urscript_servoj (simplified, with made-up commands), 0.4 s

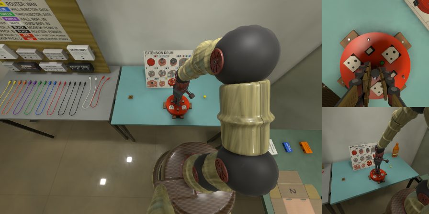R joints -5 2 41 106 -3 30 -37, 474 32 68, 2 -2 -100, 70 -71 3, 18. Torso joints 76. Base. Camera 39 187 860, 45 -4 -89, -8 -100 0
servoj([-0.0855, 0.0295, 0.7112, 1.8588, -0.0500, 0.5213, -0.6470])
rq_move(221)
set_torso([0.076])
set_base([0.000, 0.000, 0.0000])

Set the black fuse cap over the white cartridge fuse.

servoj([-0.0855, 0.0378, 0.7173, 1.8558, -0.0527, 0.5109, -0.6446])
rq_move(238)
